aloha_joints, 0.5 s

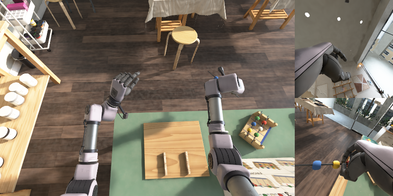R joints 29 8 66 -29 -74 85, 617 -444 161, 26 1 -97, 17 -98 4, 0, tips 15 38 108, 21 50 110, 5 44 70, -11 40 61, -27 39 56. L joints 10 2 88 135 -48 -117, 581 50 322, 74 -67 -1, -1 0 -100, 23, tips 15 -20 125, 23 -73 126, 5 -44 74, -11 -40 66, -27 -38 59. Torso joints 605. Base. Head 0 65. Camera 221 0 857, 43 0 -90, 0 -100 0
[0.172, 0.031, 1.531, 2.364, -0.834, -2.037, 0.24, 0.015, -0.020, 0.125, 0.023, -0.073, 0.126, 0.005, -0.044, 0.074, -0.011, -0.040, 0.066, -0.027, -0.038, 0.059, 0.507, 0.146, 1.158, -0.503, -1.298, 1.482, 0.00, 0.015, 0.038, 0.108, 0.021, 0.050, 0.110, 0.005, 0.044, 0.070, -0.011, 0.040, 0.061, -0.027, 0.039, 0.056, 0.605, 0.000, 0.000, 0.000, 0.000, 1.128]

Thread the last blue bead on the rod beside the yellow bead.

[0.172, 0.030, 1.530, 2.365, -0.834, -2.038, 0.24, 0.015, -0.020, 0.124, 0.023, -0.073, 0.126, 0.005, -0.043, 0.074, -0.011, -0.040, 0.066, -0.027, -0.038, 0.059, 0.462, 0.276, 1.170, -0.375, -1.529, 1.736, 0.00, 0.018, 0.043, 0.106, 0.021, 0.046, 0.107, 0.005, 0.044, 0.069, -0.011, 0.040, 0.061, -0.027, 0.039, 0.056, 0.605, 0.000, 0.000, 0.000, 0.001, 1.128]
